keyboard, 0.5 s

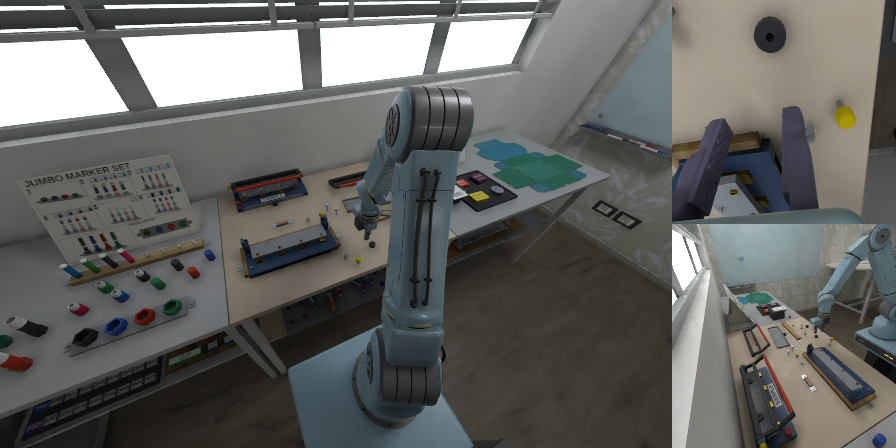R 105 590 516, 0 100 1, 39 0 -92, 38. Head -23 46. Camera 669, 0 72 70, 100 0 0

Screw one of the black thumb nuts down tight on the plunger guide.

> d32 f37 w2 x1
